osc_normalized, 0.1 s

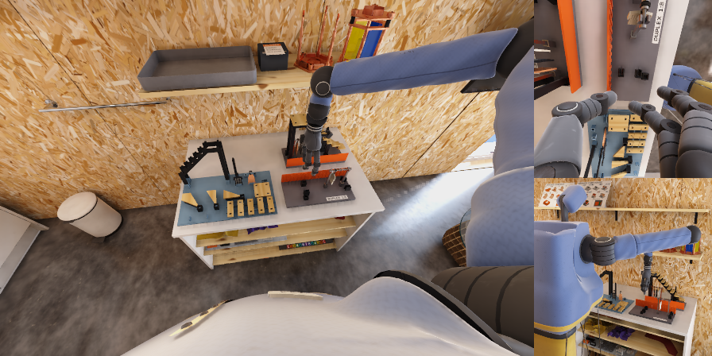R 693 -284 202, -4 2 -100, -100 1 4, 43, tips 0 -22 176, 15 66 178, -15 20 178. Head -9 52. Camera 132 -19 840, 61 -9 -79, -15 -99 0

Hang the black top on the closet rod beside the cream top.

[0.023, 0.145, -0.007, 0.003, -0.006, -0.140, 0.44, 0.000, 0.000, 0.000, 0.000, 0.000, 0.000, 0.000, 0.000, 0.000, 0.000, 0.000]
